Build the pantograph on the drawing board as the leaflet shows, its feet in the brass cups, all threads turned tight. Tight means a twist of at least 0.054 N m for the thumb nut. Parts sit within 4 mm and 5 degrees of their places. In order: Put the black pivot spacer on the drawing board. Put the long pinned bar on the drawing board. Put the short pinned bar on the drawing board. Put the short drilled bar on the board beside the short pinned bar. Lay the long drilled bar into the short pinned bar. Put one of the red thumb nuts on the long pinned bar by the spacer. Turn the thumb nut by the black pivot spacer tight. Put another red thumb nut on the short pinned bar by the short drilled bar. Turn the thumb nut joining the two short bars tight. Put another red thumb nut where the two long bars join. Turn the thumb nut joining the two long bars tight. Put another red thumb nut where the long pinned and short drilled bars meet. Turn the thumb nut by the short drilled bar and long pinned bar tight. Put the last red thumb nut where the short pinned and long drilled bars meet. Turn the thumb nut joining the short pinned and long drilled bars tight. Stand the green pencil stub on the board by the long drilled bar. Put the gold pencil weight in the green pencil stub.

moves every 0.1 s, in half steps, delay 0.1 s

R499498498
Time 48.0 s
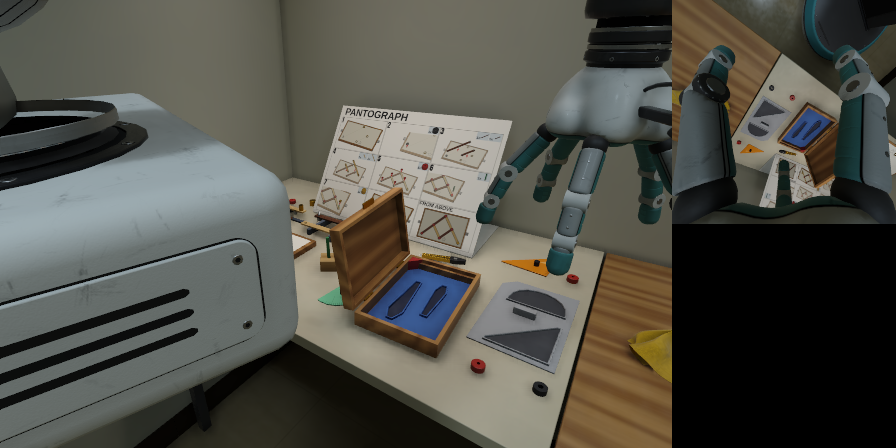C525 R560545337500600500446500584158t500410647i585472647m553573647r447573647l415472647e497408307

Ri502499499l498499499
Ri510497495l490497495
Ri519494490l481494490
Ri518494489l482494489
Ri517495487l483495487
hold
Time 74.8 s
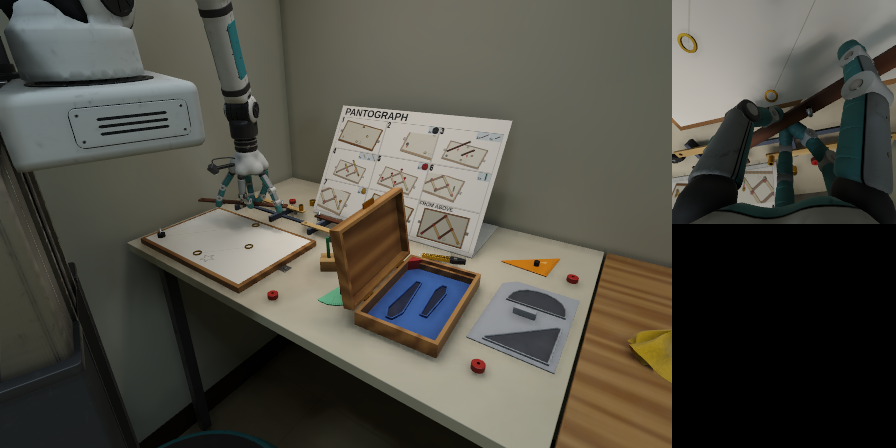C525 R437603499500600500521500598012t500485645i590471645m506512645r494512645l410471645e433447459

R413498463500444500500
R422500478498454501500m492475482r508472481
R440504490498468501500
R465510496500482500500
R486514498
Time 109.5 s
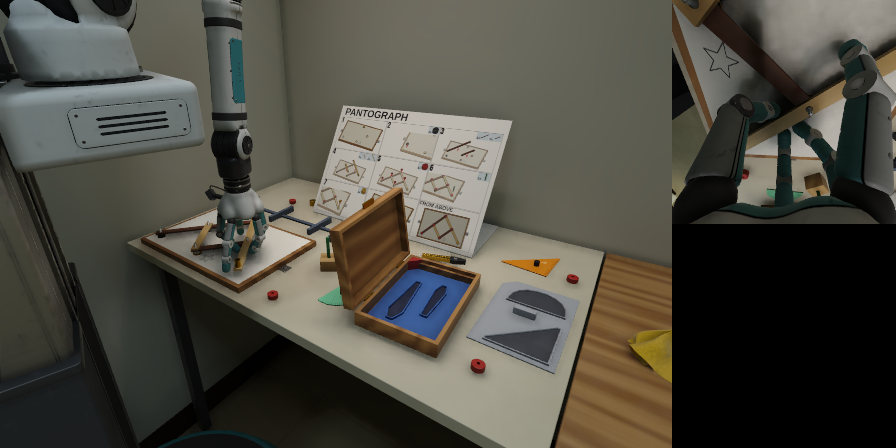C525 R442614455500600500600500505024t500479646i592470643m511516645r489516645l408470644e443450458

R500470497i512496492m502502501r498502501l487496491
R504450495i510497492l489496491
R507436490t500499500i507498494m501501501l491497492
R522446479i505498495l494498495
R535466469i503499497
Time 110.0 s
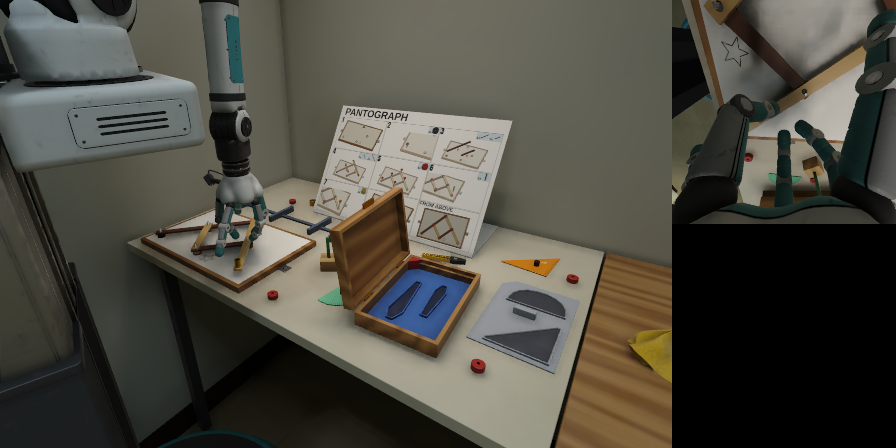C525 R443603454500600500600500505029t500477646i610464631m513518646r487518646l390464631e443440453

R533486471
R523500478i501500500
R510504487
hold
hold
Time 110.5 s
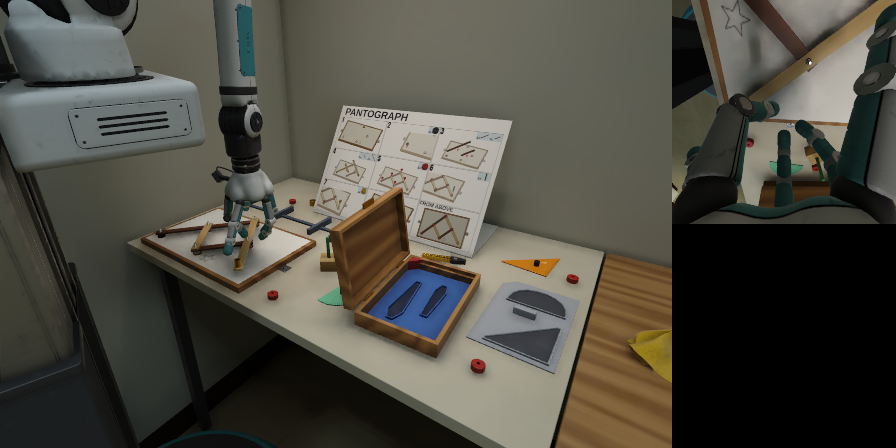C525 R450601449500600500600500505029t500477646i613463629m513519647r487518646l388463630e450436448

Rl499500500
Rt500499501r499501501
Rt500490504i496501503m506508503r494508504l504501503
Rt500469507i488504510m518525507r481526507l513504510
Rt500450503i480507513m531543503r469543503l520506513
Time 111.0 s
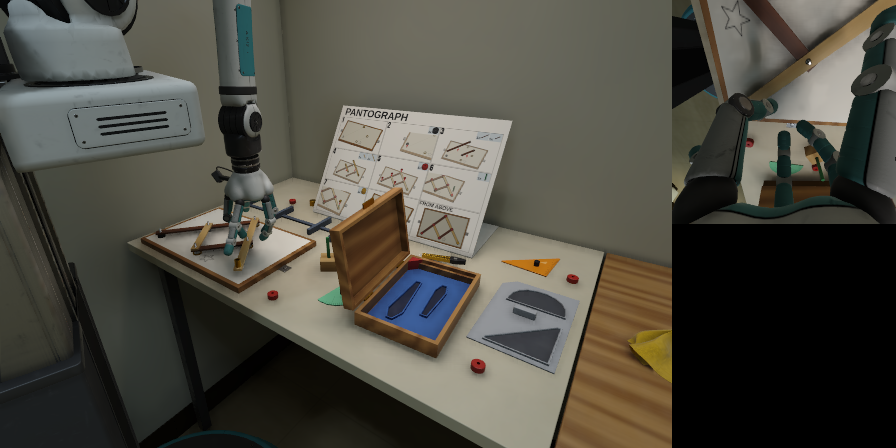C525 R450601449500600500600500505041t500471649i610464632m517523648r484523649l391465633e450436448

Rt500450497i478507513m532545497r468545496l520506511
Rt500464493m523531493r477531493
Rt500481495
hold
hold
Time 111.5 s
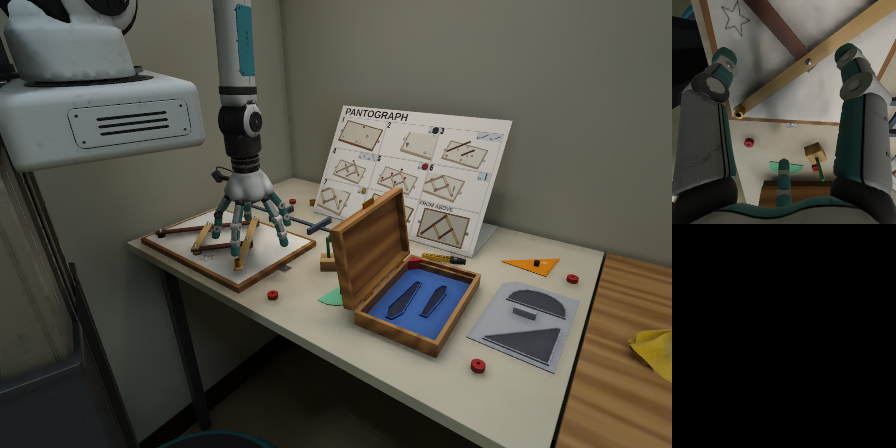C525 R450601449500600500600500505158t500410647i587472646m552571647r448572647l415472647e450436448

R500484497t500503500i498501501m499500500r500500499l501501500
R502464496t500510500i495502500m497497500r502497500l504502500
R508438494500496500500t500512500i492503500m495494500r504494500l507503500
R517416490500490500500t500510500i491503500m495492500r506492500l509503500
R530402483500484500500t500507500i491503500m494492500r506492500l509503500
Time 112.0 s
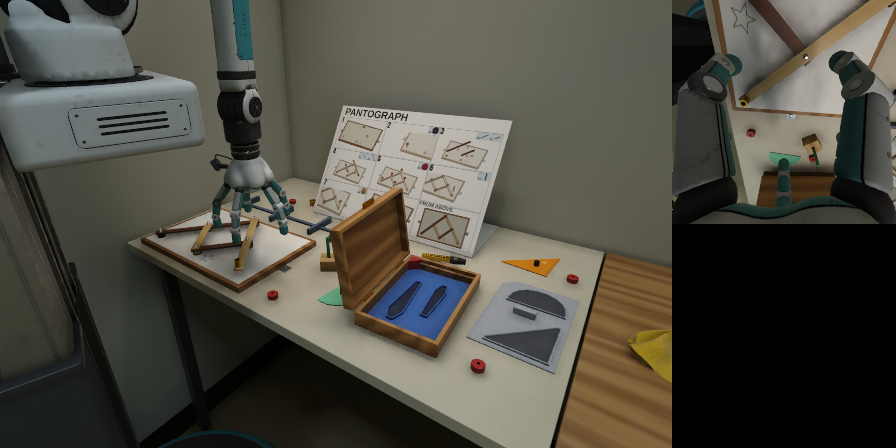C525 R451591449500600500600500507148t500420647i579474647m549567647r451568647l421474647e448429443

R542400476500476500500t500505500i490503500m494492500r506492500l510503500
R557400470500468500500t500504500i490503500m494492500r506492500l510503500
R571402465500462500500t500504500i490503500m494491500r507491500l510503500
R585414454500454500500t500506500i490503500m494491500r507491500l510503500
R595432447498446501500t500507500i489504500m494491500r507491500l511503500
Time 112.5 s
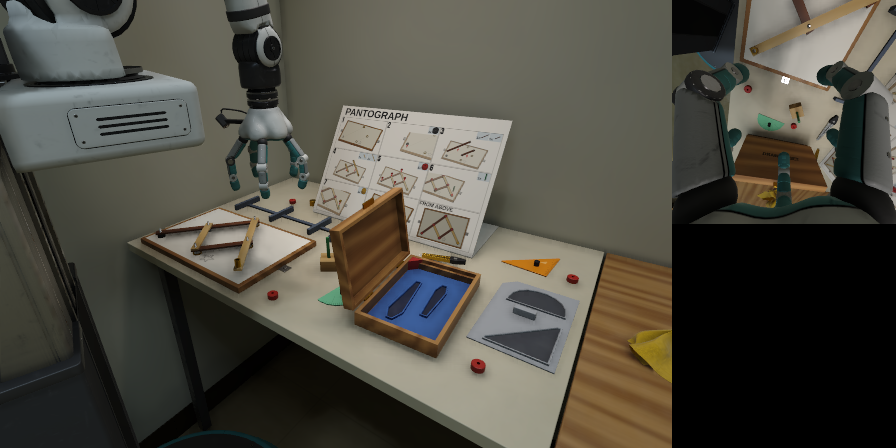C525 R466565442500600501594500534121t500429647i564479647m539554647r461554647l436479647e445408415

R600460441497442500500t500507500i489504500m493491500r507491500l511504500
R604484435499440498500t500508500i489504500m493491500r507491500l511504500
R606496431499438498500t500508500i489503500m493491500r507491500l511504500
R605500427499436498500t500508500i489503500m493491500r507490500l511503500
R602500422499434498500t500508500i489503500m493490500r507490500l511503500
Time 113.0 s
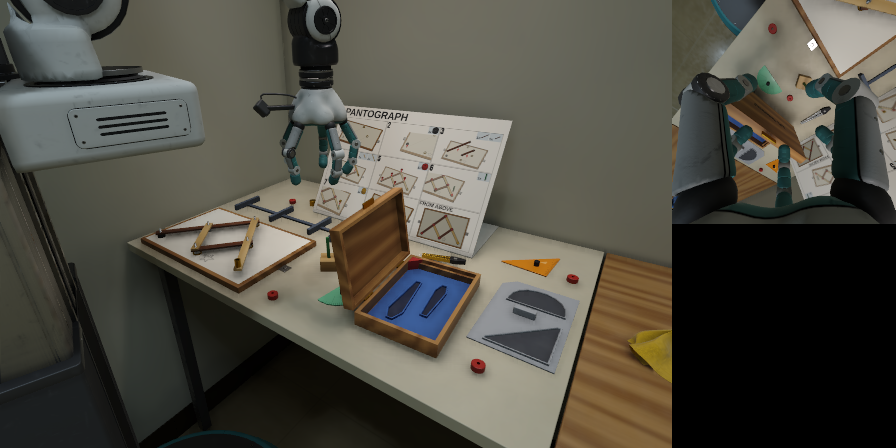C525 R493557425499600501562500579090t500441647i548484647m530541647r471541647l452485647e451405400

R601502418499436498500t500509500i489504500m493490500r507490500l511503500
R600500416499436498500t500510500i489504500m493490500r507490500l511504500
R596500414499434498500t500511500i489504500m493491500r506491500l511504500
R593500411498434497500t500511500i489504500m493491500r506491500l511504500
R591502408498436497500t500511499i494502499m496495499r503495499l506502499
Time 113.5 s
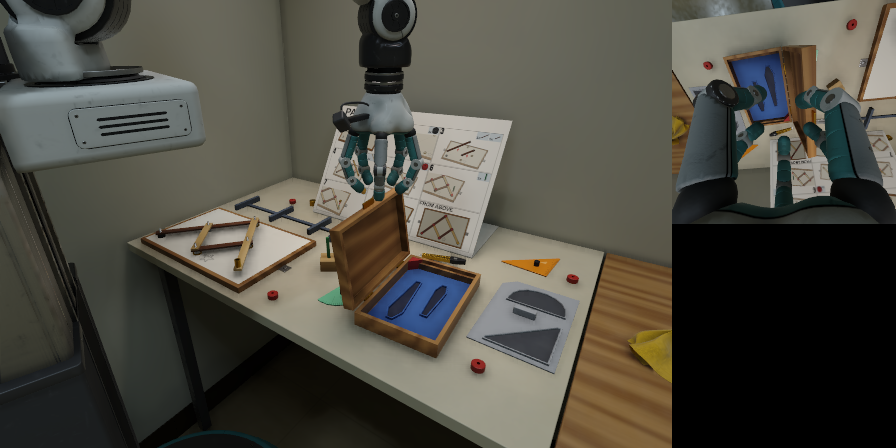C525 R519557404499600501506499600057t500456647i532490647m519527647r481527647l468490647e464409392

R586502404499436498500t500511499i494502499m496495499r504495499l506502499
R583502404499436498500t500511500i495501500m498496500l505501500
R575506407499440498500t500508500i499500500m500499500r501499500l501500500
R567514413499446498500t500507497i488504495m493490495r507490495l512504495
R557530423499452498500t500501500i499500500m499499500r500500501l501501500
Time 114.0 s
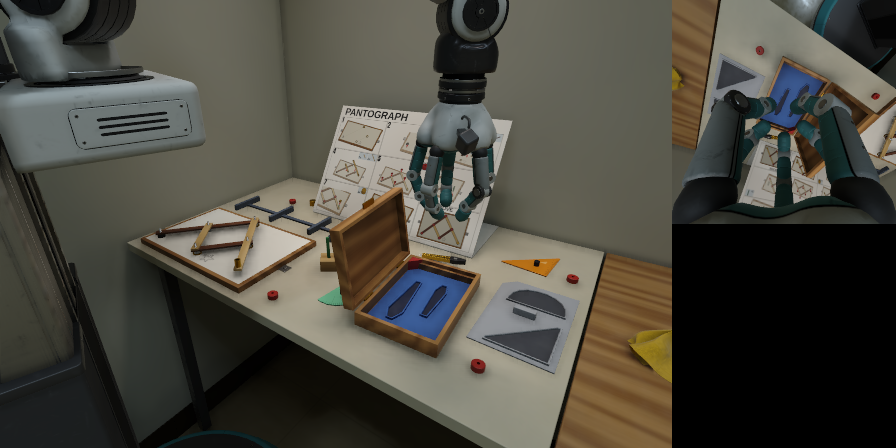C525 R541558380499600501451499587036t500472647i524492646m515521646r485521646l476492647e476416381

R548550434499460498500t500501500i501500500m500501500r499501500l499500500
R536570448499468498500t500510496i489504494m493491494r506491494l511504494
R526582458499476498500t500500501i502499501m501502501r499501501l498499501
R516588471499484498500t500498501i502499501m501501501r499502501l498499501
R508590484500490497500t500496503i507497504m505506504r496506504l493497504
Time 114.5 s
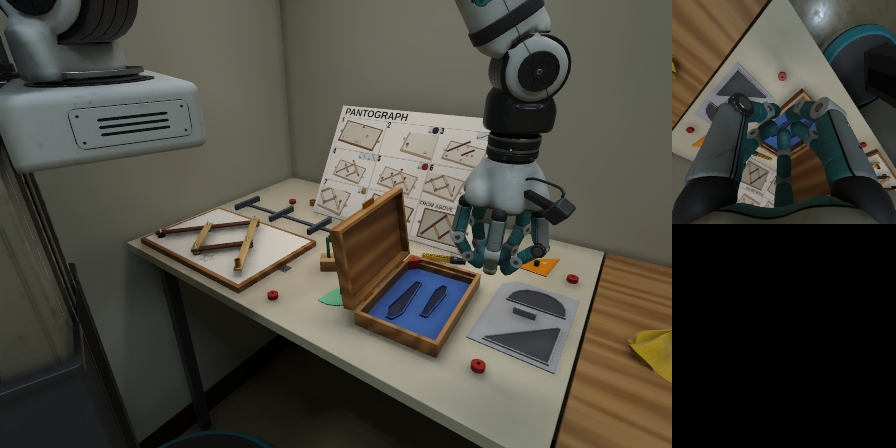C525 R553575365499600500426499567024t500477645i518494644m511515644r489515644l482494644e490430372

R502590493i504499502l496499502
R499588498499498498500
R497588500
R497588502
R496580501
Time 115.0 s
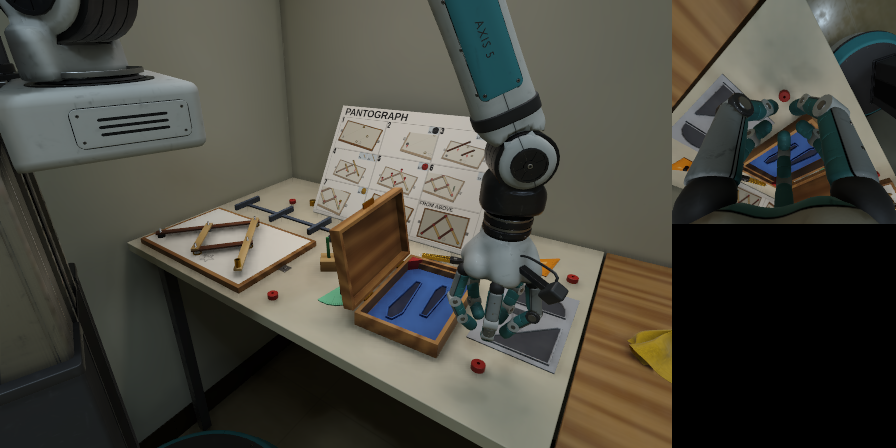C525 R554600363499600500424499565032t500475647i523493647m514519647r486519646l477493647e500448370

R497568500
R497548500
R498528501
R498512501
hold
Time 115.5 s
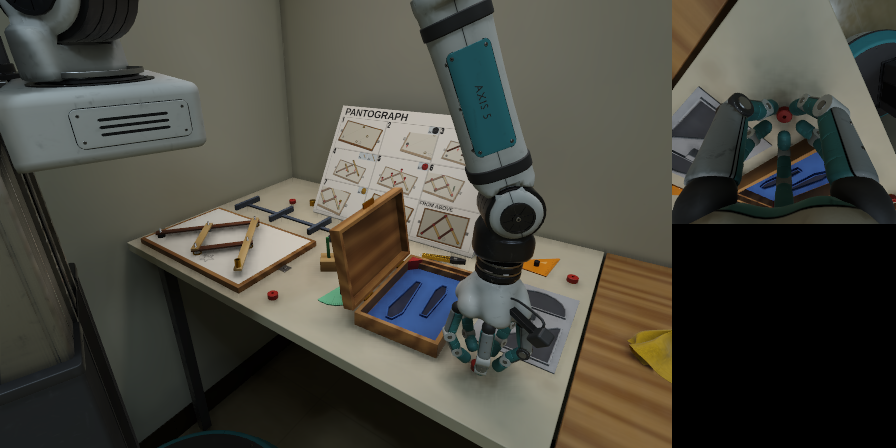C525 R553614363500600500424500565033t500475647i523493647m514519647r486519646l477493647e505462369

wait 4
R497498502
hold
hold
hold
R498504501
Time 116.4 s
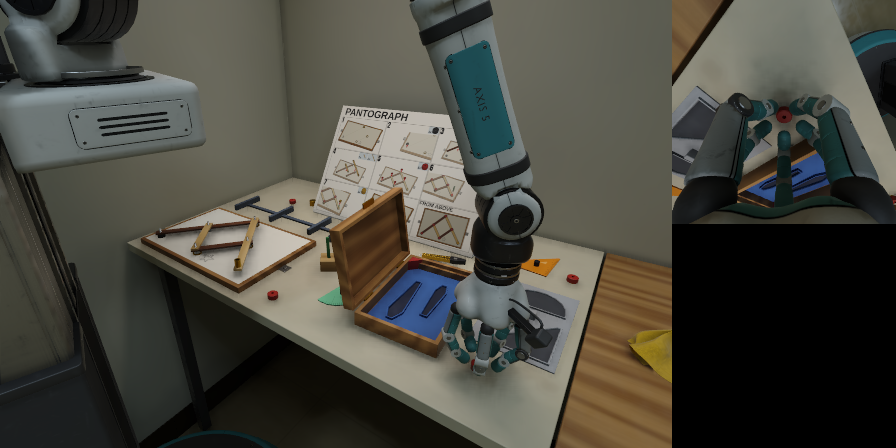C525 R553615364500600500424500565032t500475647i523493647m514519647r486519646l477493647e505462369

R498510501
R498514501
R497512500t500503500i498500500m499499500r501499500l502500500
R497508500t500506500i495502500m497496500r503496500l505502500
R500504500t500506500i495502500r505493500
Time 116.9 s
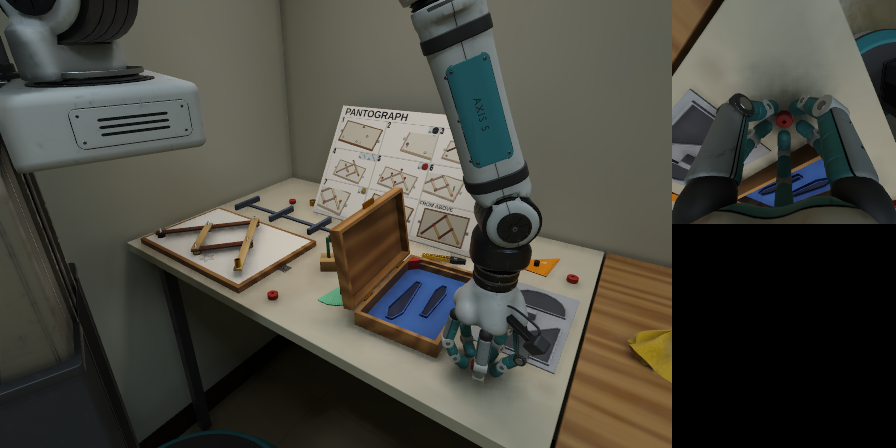C525 R553618364500600500424500565031t500477647i522493647m514519647r486519647l478493647e506465370

Rt500506500i495502500m497496500r503496500l505502500
Rt500506500i495502500m497496500r503495500l505501500
Ri495501500m497496500l505501500
Rt500503497i496501497m497496497r503496497l504501497
Rt500506496i492502495m495493495r506493495l507502496
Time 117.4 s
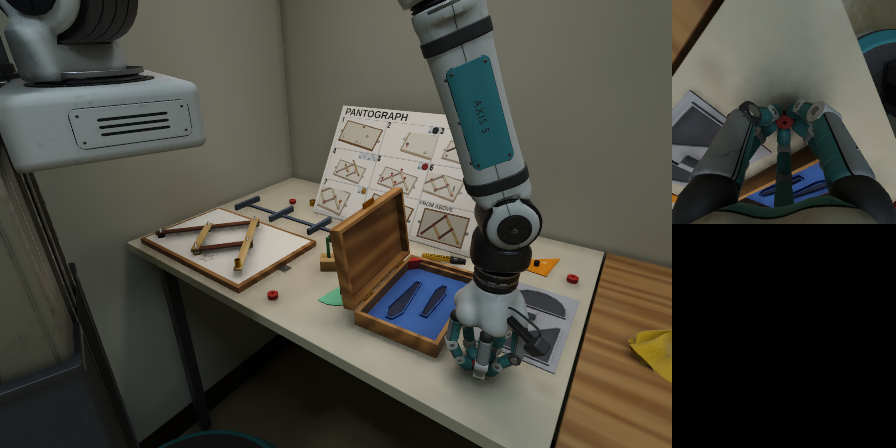C525 R554618364500600500424500565019t500483648i517495648m511515648r490514648l484495647e506465370

R497500500t500505497i494502496m496495496r505494496l505502497
Rt500504498i496502497m497496497r504496497l503501498
Ri496502498
hold
hold
